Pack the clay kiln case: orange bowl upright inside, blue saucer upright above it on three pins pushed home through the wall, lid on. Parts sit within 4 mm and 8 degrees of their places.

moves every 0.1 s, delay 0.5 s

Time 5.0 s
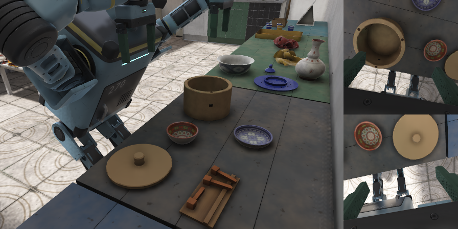C529 R475550422501600500451501413110e431522365 L539545475500600500451500413110e543518547

hold
R500497501e513509497 L499497500e507508495
R499489501e532520495 L499489500e515517487
R500482500e531513498 L500481500e512508487
R501478500500500500500e514494501 L501477500e503491494
R499477500e501481502 L499477500500500499500e498480499
R499481500e497481501 L499482501e497481501
R501490499e498489500 L501491500500500501500e499489501
R502498499 L503499499
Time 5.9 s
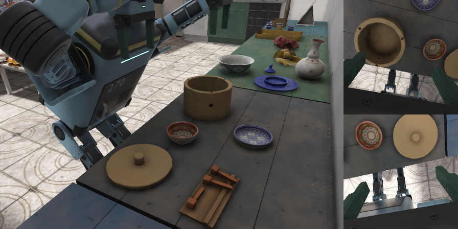C529 R475545422501600500451501413110e440527364 L539541475500600500451500413110e547522543

L502501499
hold
hold
hold
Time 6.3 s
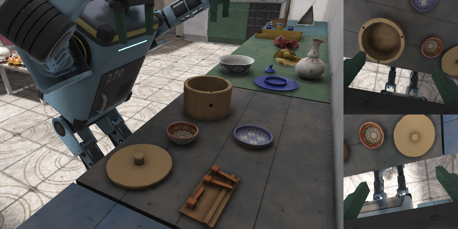C529 R475537422501600500452501413110e440520364 L538533475500600500451500413110e546514543

L500500500 B499501501
B498505504
B496510507
B494516511
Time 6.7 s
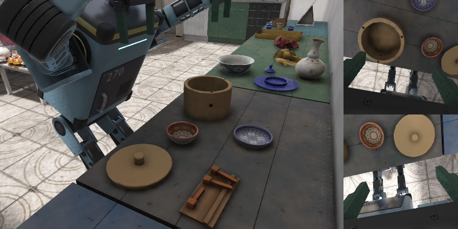C529 R475538422501600500452501413110e440520364 L539533475500600500451500413110e547515543

B492521515
B490526519
R500500501 B488530522
B487532524
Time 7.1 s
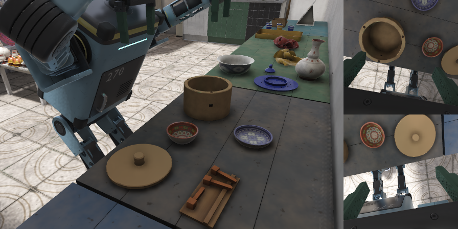C529 R476538424501600500453501412110e442520367 L539533478500600500452500412110e546515546

B486534525
B485536526
B485536526
B485536526
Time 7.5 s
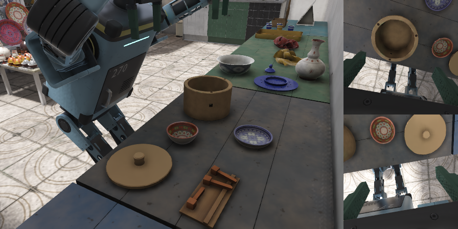C529 R482538438501600500457501410110e451520379 L542533495500600500457500410110e545515564

B485535526
B486533524
B488529522
B490526519
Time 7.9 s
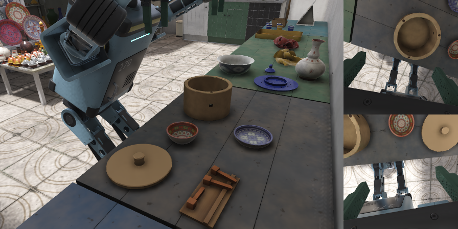C529 R488538460501600500464501407110e461520398 L543533521500600500464500407110e541515589

B491522516
B493517513
B495512509
B497507505
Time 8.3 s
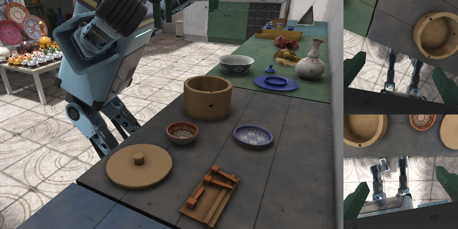C529 R492537480501600500471500404110e470520416 L543533545500600500471500404110e536515613

hold
hold
hold
hold
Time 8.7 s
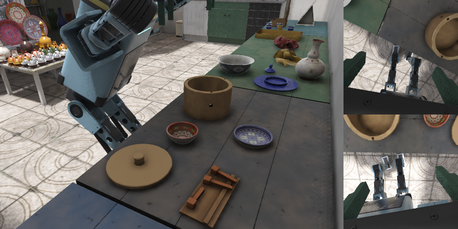C529 R494537491501600500475500403110e474520426 L542533558500600499475499403110e532515625

hold
R501510494500500500460e492503493
R503521486500500500460e483506485
R505532478500500500460e475510479
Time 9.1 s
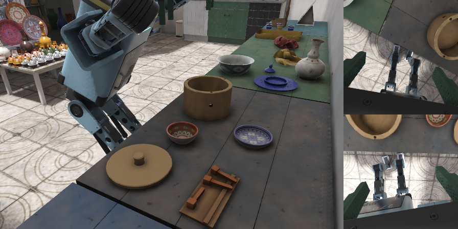C529 R494538491501600500476501403110e475520427 L542533559500600500475500403110e532515626

R506539473500500500465e471514477
R506544471e471521476
R506545470e473524479
R506545470
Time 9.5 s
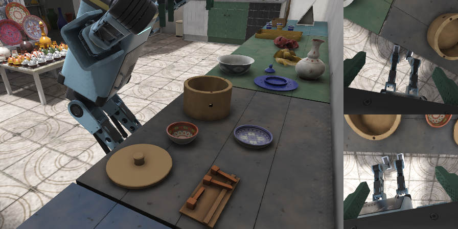C529 R494542489501600500475500403095e471522424 L542533559500600500475500403110e532515626

R506545470
R507545470
R507545470
R507545470
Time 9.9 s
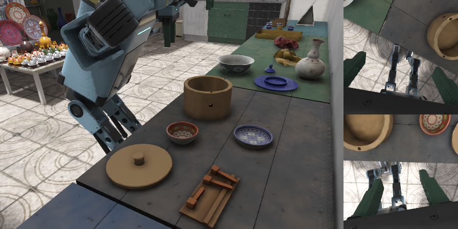C529 R497560477501600500475500403060e459530414 L542533559500600500475500403110e532515626

R506545470500500500500
R506545470e479515495
R507545470e481514496
R507543472
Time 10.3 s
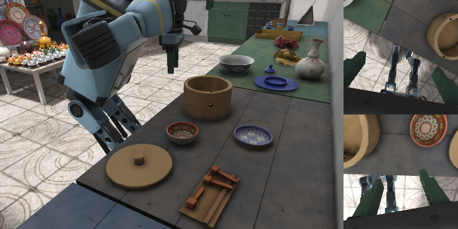C529 R500580464500600500475500403060e449542408 L542533559500600500475500403110e532515626

R505540474
R504531479
R503522485
R502512492
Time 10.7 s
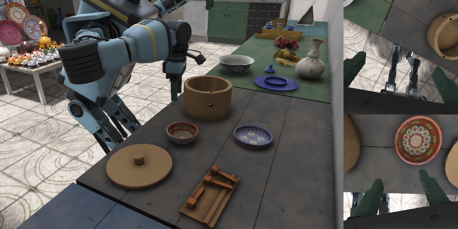C529 R503600450500600501475501403060e440550406 L542533559500600500475500403110e532515626

hold
hold
hold
hold
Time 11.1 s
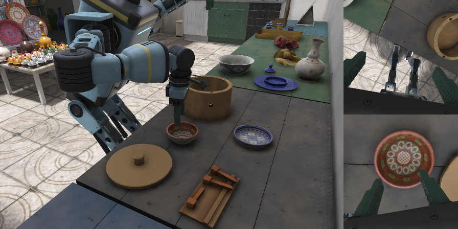C529 R505614441500600500475500403060e436554405 L542533559500600500475500403110e532515626

R504507499
R507515498
R505519498
R502517498500499500518
R501510499
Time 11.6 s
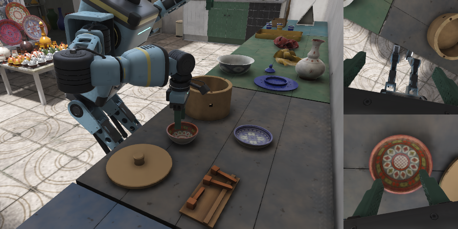C529 R505615440500600500475500403060e436555405 L542533559500600500475500403110e532515626

hold
hold
hold
hold
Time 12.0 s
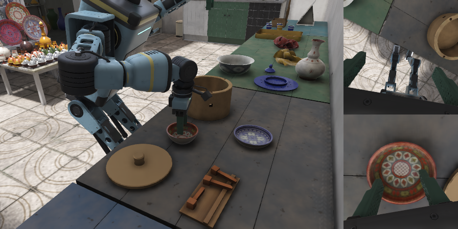C529 R507621440500600500476500403060e438557406 L542533559500600500475500403110e532515626

R500488500
R500475501
R502463503
R504457507
R509456518e518486503
R514459527
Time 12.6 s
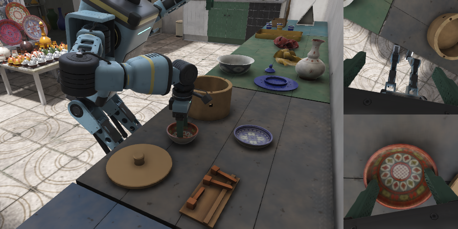C529 R507622439500600500476500403075e438556406 L542533559500600500475500403110e532515626

R517461532
R517464535499501501500
R519471538
R521480542500500500500e543487518
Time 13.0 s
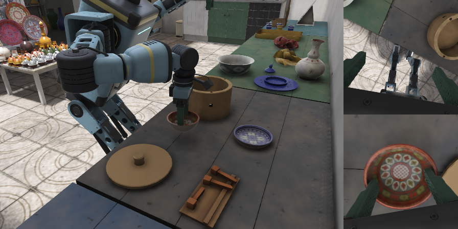C529 R508606442501600500476500403075e441552406 L542533559500600500475500403110e532514626

R523489546e544489522
R523496547e543491525
R524499547
R523501547
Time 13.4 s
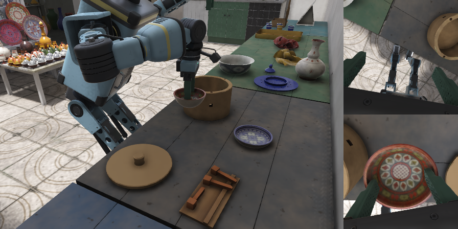C529 R515589456500600499475499403075e458547411 L542533559500600500475500403110e532514626

R522501546
R520501541
R515505530
R509508518
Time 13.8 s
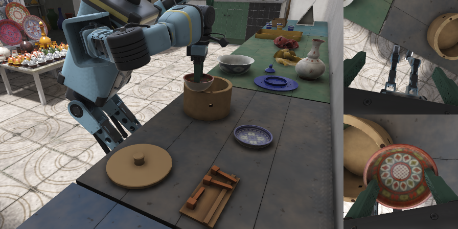C529 R525585476500600500476500403075e477542421 L542533559500600500475500403110e532514626

R504506508
hold
hold
hold
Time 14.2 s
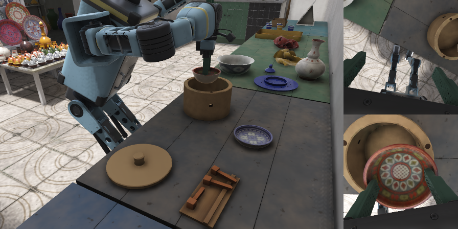C529 R535586494499600500476500403075e491542434 L542533559500600500475500403110e532514626

hold
hold
R500499499
hold
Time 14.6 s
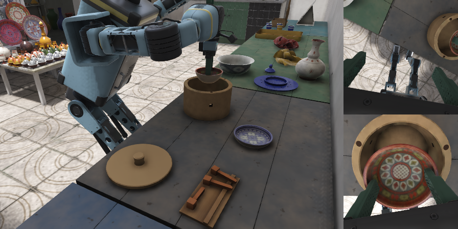C529 R536588497500600500476500403075e492543435 L542533559500600500475500403110e532514626

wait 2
R499509500e498501497
R499520500
R499529500
R500533500
R499537499
R499538500
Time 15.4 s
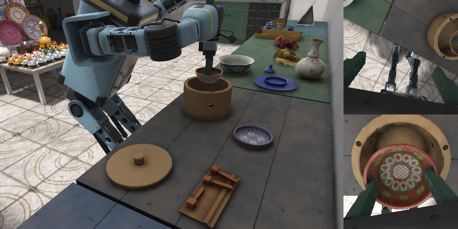C529 R536588497500600500476500403075e492543435 L542533559500600500475500403110e532515626

R500536500
R500532500
R500524500
R499516500
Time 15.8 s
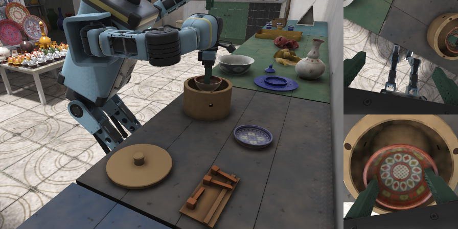C529 R536601497500600500476500403075e492550434 L542533559500600500475500403110e532515626

R500508501
R500502500
hold
hold
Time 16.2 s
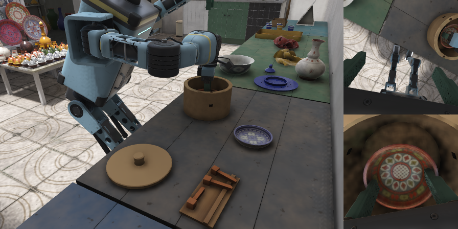C529 R536616497500600500476500403075e492558434 L542533559500600500475500403110e532515626

hold
hold
hold
R500501499
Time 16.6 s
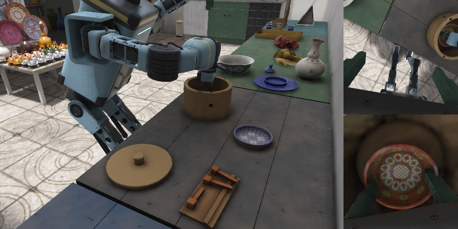C529 R536619497500600500476500403075e492559434 L542533559500600500475500403110e532515626

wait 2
R500501500500500500490
R500501500500500500490
R500501500499500500490
R501500500499500500495
hold
R500500500
R500493500e500494500
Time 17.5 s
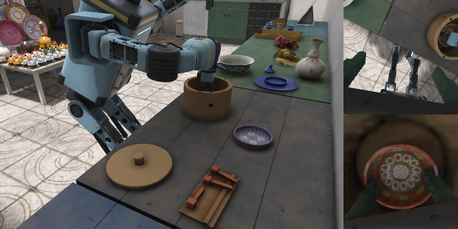C529 R536620497500600501475500403065e491559434 L542533559500600500475500403110e532515626

R500481500e500487499
R500467500500500500480e499481498
R500457500
R500453491500501500500
